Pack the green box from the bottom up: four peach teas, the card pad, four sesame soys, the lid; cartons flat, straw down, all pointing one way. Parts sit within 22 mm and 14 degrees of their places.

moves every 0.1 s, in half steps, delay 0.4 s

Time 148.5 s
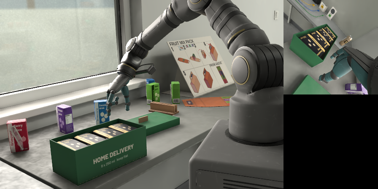C513 R477571513500600500427500431043t513501605i512577605m505537562e543487484

R545516583
R530510554
R515504529
hold
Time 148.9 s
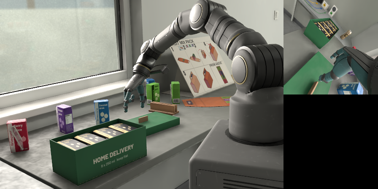C513 R489575536500600500427500431043t513501605i512577605m505537562e545500493

R500500503500502500500
hold
hold
R502502501t500502500i500497500
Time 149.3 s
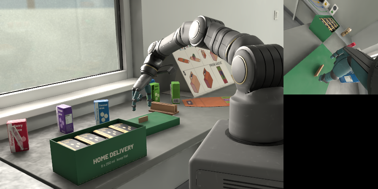C513 R494577545500600500427500431043t513501605i512577605m505537562e545512498

R505510504t500504500i500495500
R505524504
R503536503t500504500
R500540500t500502500i500497500
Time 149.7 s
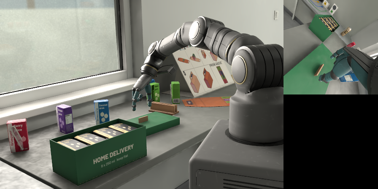C513 R494577545500600500427500432043t513501605i512577605m505537562e545512498

R500538500t500508500i501490500m500500498
R500530500t501500500i500498500m500499500
R500520500t500499500i500503500m500500501
R498510499m500500501
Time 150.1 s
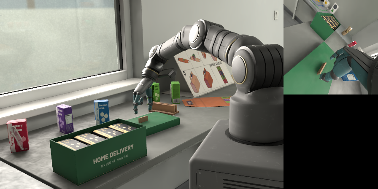C513 R495582546500600500427500432037t513505605i512573605m505537562e545514498

Rt500499500i500503500
hold
R500500500
hold
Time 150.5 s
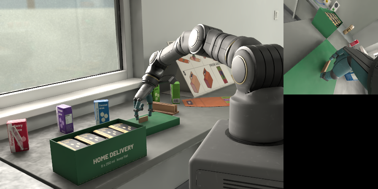C513 R495587546500600500427500432034t513507605i512570605m505536562e544517499

Rt500502500i500497500
R500504500t500505500i500495500
R500508500
Rt500504500i500495500
Rt500504500i500495500
Ri500495500
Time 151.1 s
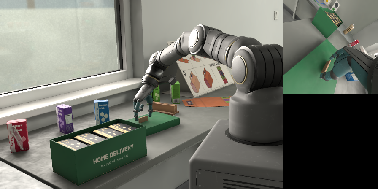C513 R494587546500600500427500432034t513507605i513571605m505537562e544518499

Rt500502500i501498500
Rt500507499i501494499m500500498
Rt500512498i501489498m500500497
R500490500i501488498
R500476500t501513498i501487498m500500497
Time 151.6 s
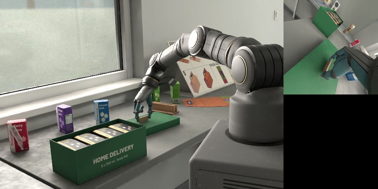C513 R495588546500600500427500432027t513511605i512565605m505537562e544519499

R500446500m500500497
R500420497
R497392492m500500497
R493378484
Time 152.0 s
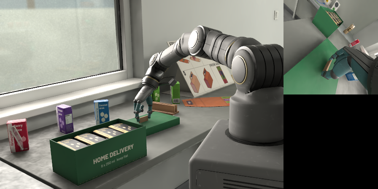C513 R495588546500600500427500432026t513512604i513565605m505537560e544518499

R484390460500498500500
R474414435m500500498
R460452402
R451478379500498500500
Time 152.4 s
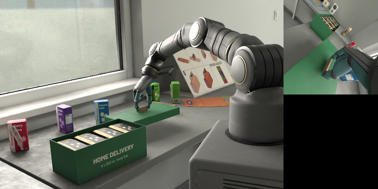C513 R494576546500600500427500432026t513512604i513564605m505537557e545511498

R445496364m500501498
R443502357
R443504354498498499500
R443506354
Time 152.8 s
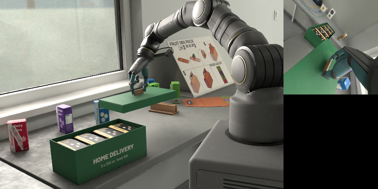C513 R490560536500600500427500431026t513512604i513564605m505537554e547495491

R443506354498496499500
R443504357
R445504364
R452504378499498502500
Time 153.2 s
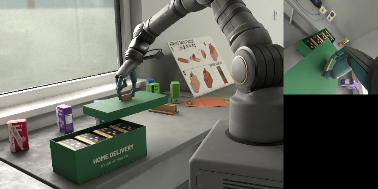C513 R481560511500600501428500431026t513512604i513564605m505538552e547482480

R461502407
R475502437
R488500468
R495500488
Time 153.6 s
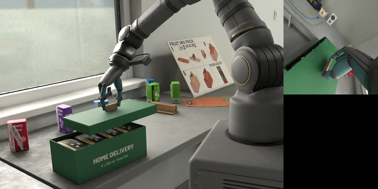C513 R471561486501600500429501430026t513513604i513564605m505538552e545475470

hold
hold
hold
R502500501500500503500
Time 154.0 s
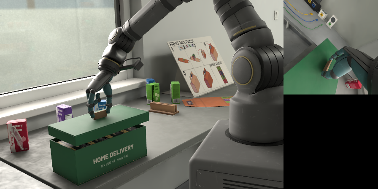C513 R466561472500600500429500429026t513513604i513564605m505538552e543474466

R504502501502500510500
R510504501506500518500
R513508500507500522500
R514508499509500521500
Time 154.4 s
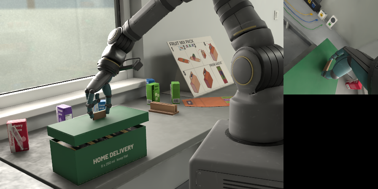C513 R466561472500600500429500429026t513513604i513564605m505538552e543474466

R511510499507500514500
R506508500503500508500
R499506502502500504500
R492504501
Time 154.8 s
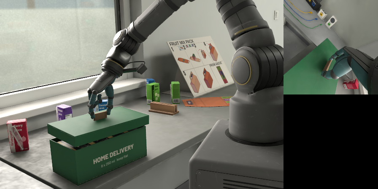C513 R467562472491600503430496429026t513513604i513564605m505538552e546472466

R487504500501500498500
R486504501503500497500
R487506500503500497500
R489506501504500495500
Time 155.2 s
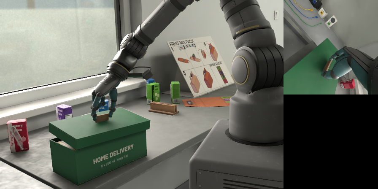C513 R468564472484599505430493429026t513513604i513564605m505538552e549472466

R493508499504500495500
R494508500501500493500
R494508500498500493500
R495508503497502492500
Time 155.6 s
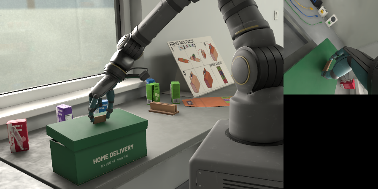C513 R466564472486599507430495429026t513512604i513564605m505538552e547473466

R496508505494500492500
R499508504492500491500
R499510504491500492500
R500512503492500494500
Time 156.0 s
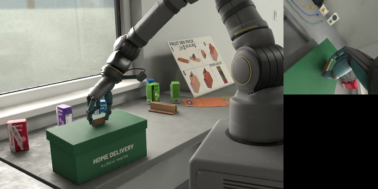C513 R465566472489599508430498429026t513512604i513564605m505538552e545473467

R500512503494500495500
R502512501
R500512503
R502512501498500499500
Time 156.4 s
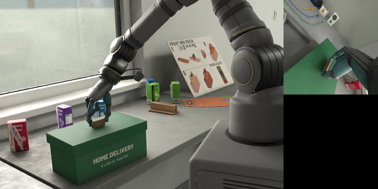C513 R464568472495600504430499429026t513512604i513564605m505538552e542475468

R502512501
R500510500
hold
hold
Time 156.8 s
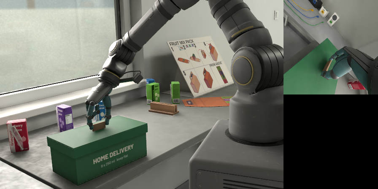C513 R465570473497600501430499429026t513512604i513564605m505538552e541477470

hold
R500498500t501507499i501494499
R500496500t499500500i500499500
R500494500t500499500i500501500
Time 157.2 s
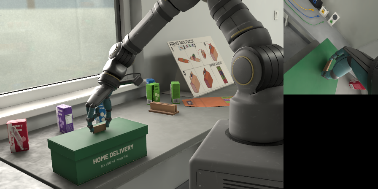C513 R465571473498600501430499429026t513512604i513564605m505538552e540478471

Rt500498500i500501500
Rt500498500i500502500
Rt500497500i500503500
R499496502t500493500i500509500m500499504
R499488502t500488500i500514500m500498506
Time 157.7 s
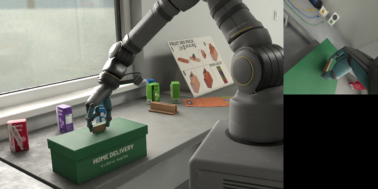C513 R465571473498600500430499429029t513510604i513565605m505538552e540478471

R500472500t500491500m500499507
R500454500m500500505
R502432501m500501504
R502416501
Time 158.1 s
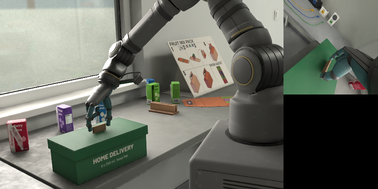C513 R465570473498600500430499429036t513506604i513571605m505537554e541477471

R502412501m500500502
R500418500
R499438502
R499458502
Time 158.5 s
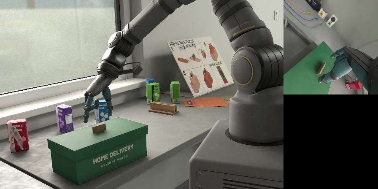C513 R465562473498600501430499429048t513498604i513581605m505537561e542475468

hold
hold
R500498500
hold
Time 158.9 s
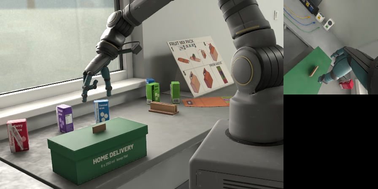C513 R465548473497600501430499429048t513498604i513581605m505536562e546471462

hold
hold
hold
hold
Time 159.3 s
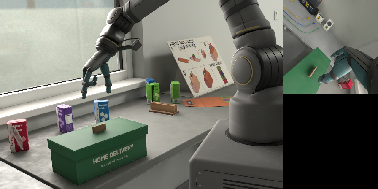C513 R465547473498600500430499429048t513498604i513581605m505536562e546470461

hold
hold
hold
hold
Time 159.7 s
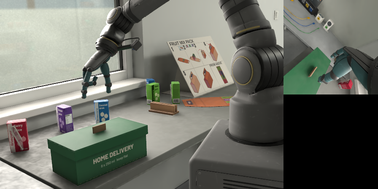C513 R465547473498600500430499429048t513498604i513581605m505536562e546470461

hold
hold
hold
hold
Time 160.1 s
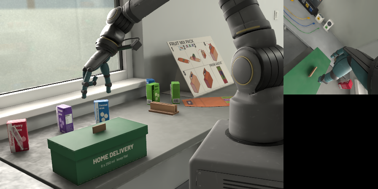C513 R465547473498600500430499429048t513498604i513581605m505536562e546470461

done
